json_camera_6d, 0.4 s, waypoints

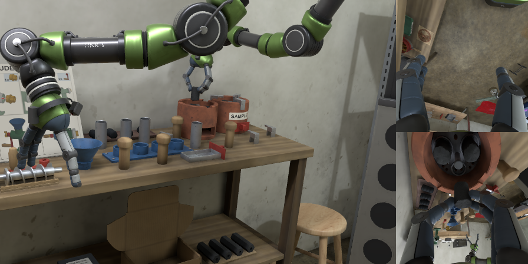R -9 -165 1624, -19 97 -15, 92 12 -38, 23, tips 0 -20 144, 12 21 146, -12 21 146. L -293 75 857, -7 96 26, 84 20 -51, 126, tips 0 75 145, 12 -74 147, -12 -74 147. Base. Camera 457, 8 -96 -26
{"right": {"position": [-0.009, -0.165, 1.624], "rotation": [0.351, 0.209, 0.913, 0.917, 0.122, -0.380], "gripper": 0.023, "thumb": [0.000, -0.020, 0.144], "index": [0.012, 0.021, 0.146], "middle": [-0.012, 0.021, 0.146]}, "left": {"position": [-0.293, 0.075, 0.857], "rotation": [0.545, -0.181, 0.819, 0.835, 0.204, -0.511], "gripper": 0.126, "thumb": [0.000, 0.075, 0.145], "index": [0.012, -0.074, 0.147], "middle": [-0.012, -0.074, 0.147]}, "base": [0.000, 0.000, 0.000]}

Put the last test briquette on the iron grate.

{"right": {"position": [-0.012, -0.139, 1.632], "rotation": [0.353, 0.197, 0.915, 0.916, 0.125, -0.380], "gripper": 0.009, "thumb": [0.000, -0.007, 0.140], "index": [0.012, 0.010, 0.143], "middle": [-0.012, 0.009, 0.143]}, "left": {"position": [-0.293, 0.075, 0.856], "rotation": [0.545, -0.182, 0.818, 0.835, 0.204, -0.511], "gripper": 0.126, "thumb": [0.000, 0.075, 0.145], "index": [0.012, -0.074, 0.147], "middle": [-0.012, -0.074, 0.147]}, "base": [0.000, 0.000, 0.000]}
